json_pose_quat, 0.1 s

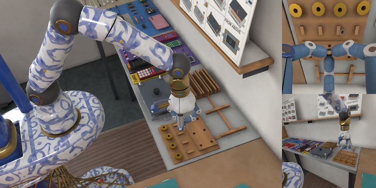R 457 -256 936, 0 -2 -100, 60 80 -1, 9, tips 0 -12 132, 12 6 133, -11 6 132. Base. Camera 189 -841 1695, 18 72 -68, 91 -38 -17
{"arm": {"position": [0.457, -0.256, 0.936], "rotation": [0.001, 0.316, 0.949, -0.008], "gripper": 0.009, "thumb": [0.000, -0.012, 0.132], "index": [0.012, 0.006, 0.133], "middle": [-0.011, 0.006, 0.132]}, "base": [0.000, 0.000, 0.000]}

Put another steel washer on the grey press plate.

{"arm": {"position": [0.471, -0.205, 0.936], "rotation": [-0.002, 0.316, 0.949, -0.006], "gripper": 0.000, "thumb": [0.000, -0.007, 0.129], "index": [0.004, 0.002, 0.126], "middle": [-0.003, 0.002, 0.127]}}
